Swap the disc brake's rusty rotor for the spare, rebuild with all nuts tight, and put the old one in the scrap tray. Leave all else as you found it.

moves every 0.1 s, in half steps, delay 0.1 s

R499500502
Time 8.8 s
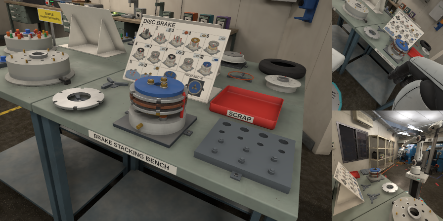C528 R446525258501600500527500596136t521485675i530648677m506649678r482650673l460647646e375450302

R499494502
R500478503e500482500
R500462503e500464500
R499456502e500456500
R499462502e500458500
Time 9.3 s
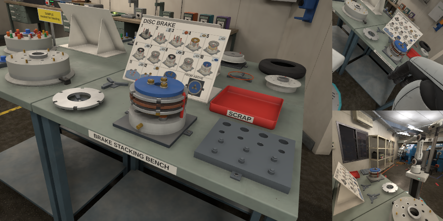C528 R446518258501600500527500596136t521485675i530648677m506649678r482650673l460647646e375444302

R500474503e501468498
R500490503
hold
R499498502
hold
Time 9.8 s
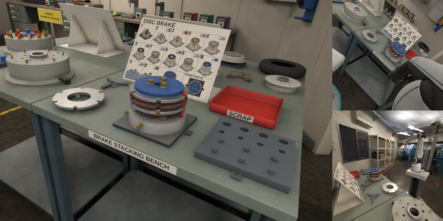C528 R446515258501600500527500596136t521485675i530648677m506649678r482650673l460647646e375440302

hold
B501498500
B504491500
B508479500
B513466500
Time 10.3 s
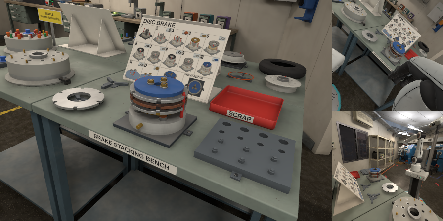C528 R450515258501600500527500596136t521484675i530648677m506649678r482650673l460647646e380440302

B518455500
B521447500
B521445499
B521445499
B520450500
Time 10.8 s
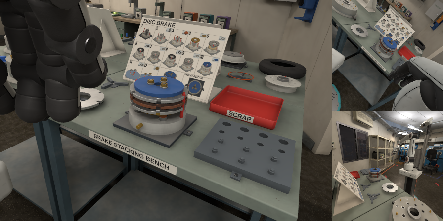C528 R481515261501600500528500596136t521484675i530648677m506649678r482650673l460647646e410440305

B517457500
B513467500
B507481500
hold
hold
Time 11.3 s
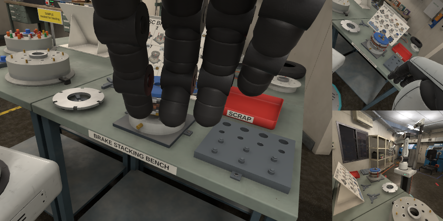C528 R497515263500600500528500596136t521484675i530648677m506649678r482650673l460647646e425440307

hold
hold
hold
hold
hold
hold
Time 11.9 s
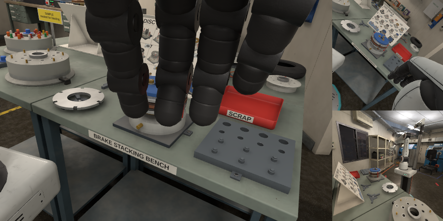C528 R496515263501600500528500596136t521484675i530648677m506649678r482650673l460647646e425440307

Ri501500500r500495501
Ri502500500m501500500r500467498l501482507
Ri503500500m502500500r502419471l506440504
Rm503500500r503418436l510413472
Rr503450428l507433437
Rr501488453l503472440
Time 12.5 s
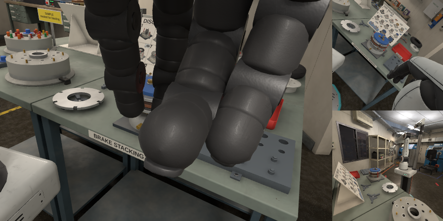C528 R496515262501600500528500596136t521484675i533648677m509649678r485557612l469557619e425440307

Ri501500500r501500483l501499467
Rr500501496l501500494
R504502508t500504501i500493501m500496500r500500498l501501496
R519506529500504500500t500509501i500488501m500491500
R534510552500508500500t500511501i500486500m500488500r500500499
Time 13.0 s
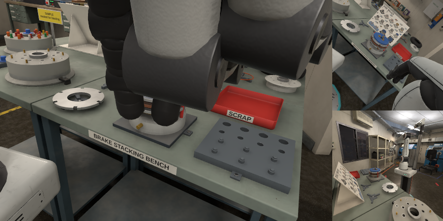C528 R498516265501600500529500596132t522489676i533640678m509645678r486557594l470555585e425440307

R548514576500512500500t500513500i500489500m500488500
R559518591498516499500t500512500i500489500m500488500
R561522605500516497500t500512500i500487500m500488500
R558522613501516496500t500513500i500488500m500488500
R550520617501516496500t500513500i500488500m500488500
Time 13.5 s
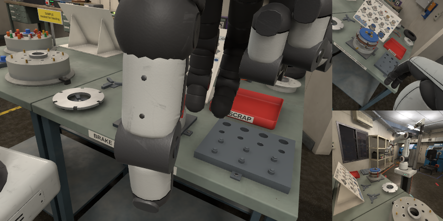C528 R513522289498600499541502591092t522509677i533620678m509625678r486557594l470556585e419440311

R544518619502516494500t500511500i500488500m500488500
R536520623502516494500t500510500i500488500m500488500
R527520625502516494500t500510500i500488500m500488500
R520520627503516492500t500509500i500488500m500488500
R513518627503516492500t500509500i500488500m500488500
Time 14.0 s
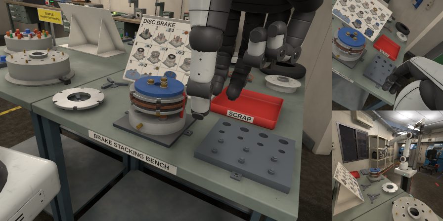C528 R523527322498600498554503584056t522526677i533601678m509605678r486557594l470556585e412441311

R505518628504516495500t500509500i500488500m500488500
R499518626504516495500t500510500i500493500m500488500
R490520627504514495500t500510500i500494500m500489500
R483518627504514495500t500511500i500496500m500495500
R477518625504514495500t500501500i500498500
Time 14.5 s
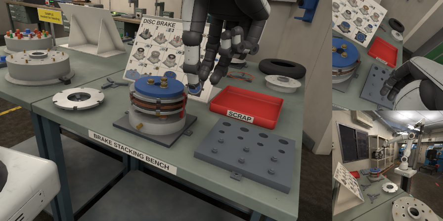C528 R522533356498600497566503575026t522541677i534588678m509588678r486557594l470556585e409441305

R472516626504514495500t501512497i499492498m500493497r500500498l500500498
R465516618505512496500t500502500i500499500m500499500r500500501l500499500
R460516612505512496500t500506499i500497499m500497499r500500499l501500500
R457516605505512496500t499497502i501504501m500503502r500500501l501500501
R453516604504510498500t500503500i500500499m500499500
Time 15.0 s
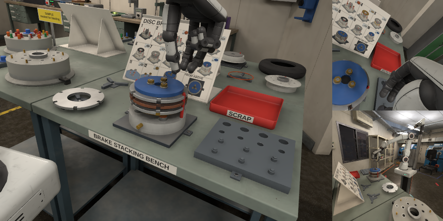C528 R513538387500600498575501566016t522547676i533584677m509585677r486557593l470556584e416440302

R450516598503510500500t499499501i500503501m500502501
R450514595503510500500
R457512578504508498500
R469508559503506500500
R482504531
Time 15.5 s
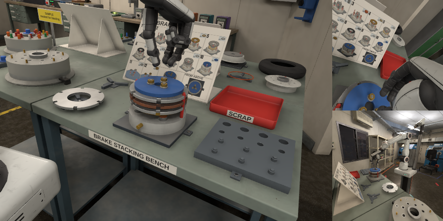C528 R502541410500600499581500559019t521546677i533587678m509587678r486557594l470556584e423440308

hold
hold
R501498498
hold
R498502499500516500500
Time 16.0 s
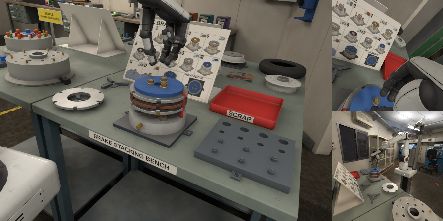C528 R501542412500600500581500559019t521546677i533587678m509587678r486557594l470556584e424440309

R497502498500538500500
R497502498500556500500
R498502499498570499500
R498504499498580499500
R497504498498588499500
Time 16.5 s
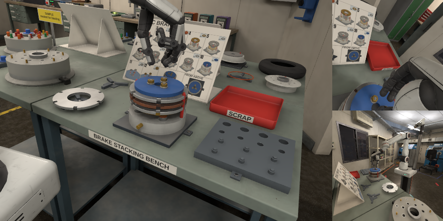C528 R500543411499600501600501508019t521546677i533587678m509587678r486557594l470556584e427440316

R497506498497596498500
R497508498496604499500
R495508496497608500500
R495508496497612500500
R495508496496614502500
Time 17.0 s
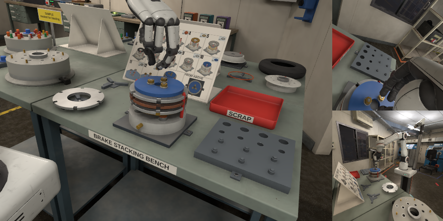C528 R499544410501600502561501421019t521546677i533587678m509587678r486557594l470556584e437447342

R494510495498616503500
R495510494498616503500
R495510494500616503500
R495510494500616503500
R495506494500612503500
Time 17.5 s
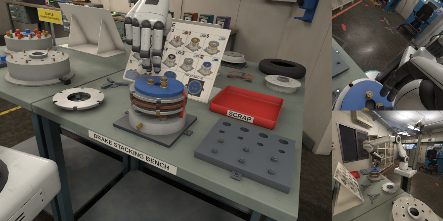C528 R497547410501600500457501410019t521546677i533587678m509587678r486557594l470556584e453460356

R496504495500602503500
R495504496502592501500
R494504495503584502500
R494500495503570502500
R498498496504540501500
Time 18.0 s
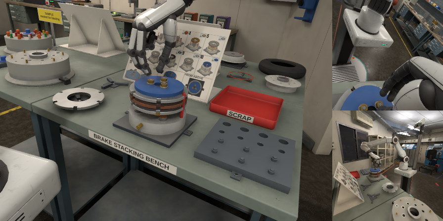C528 R497548409500600498404500472019t521546677i533587678m509587678r486557594l470556584e461459350

R498496499504514501500
R498496499
hold
hold
hold
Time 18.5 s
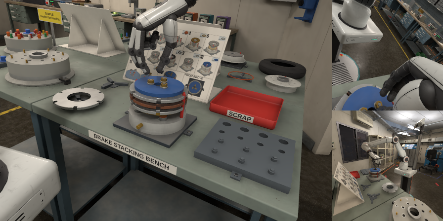C528 R497548409500600500402500478019t521546677i533587678m509587678r486557594l470556584e461458348

R498498496
R496498495
hold
hold
hold
R498514499
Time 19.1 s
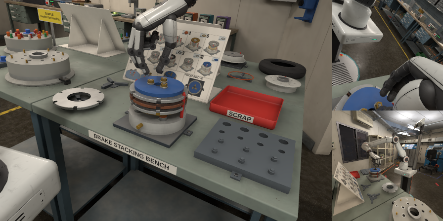C528 R496548409500600500402500478019t521546677i533587678m509587678r486557594l470556584e460458348

R497532500500502500500
R497534500
R498524499
R497516498
R497512498
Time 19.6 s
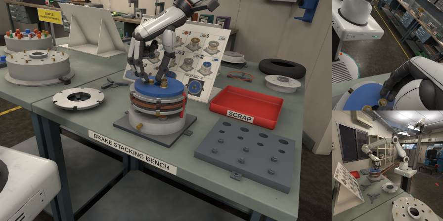C528 R496556409500600500402500479019t521546677i533587678m509587678r486557594l470556584e462459349

R500508497
R501508498
R501508498
hold
hold
R501504498501494498500t500506500i500495500m500495500
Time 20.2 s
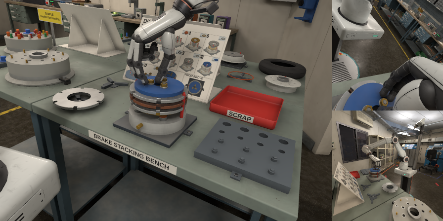C528 R496556409499600500402499479019t521546677i533586678m509586678r486557594l470556584e462460350

R504502498501488498500
R504502498501484498500t500506500i500494500m500495500
R503502500501476498500t501503498i500499499m500500499
R501502498500448497500t501510496i499495498m500497498r500501497l500500498
R500502500500418497500t502517494i498492497m500493496r500500496l501500496
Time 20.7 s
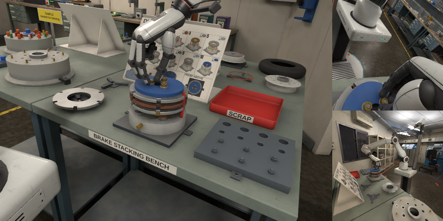C528 R496556409500600501410500455009t522552676i534582678m509583678r486557593l470556584e461461353

R499500502498404499500t502519493i498490496m500490495r500500496
R497500500498404499500r500500496l501501496
R498500499498404499500t499518494m500490496r500500496l501501496
R498500499497408498500r500501496
R498500499497442498500r500501496l500501497
